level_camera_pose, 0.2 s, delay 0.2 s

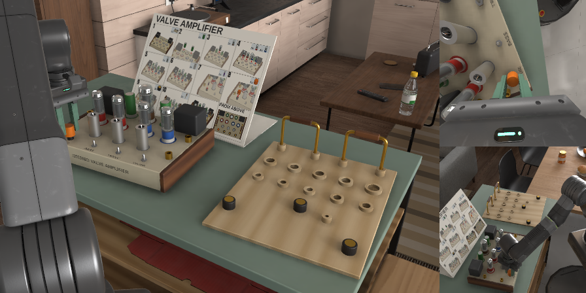R -366 523 1008, 0 100 0, -70 0 -71, 24. Base. Camera 610, 0 49 87, 100 -1 0
R409631502500600500430500429024 B500500500

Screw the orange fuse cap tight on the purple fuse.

R409631502500600500430500429040
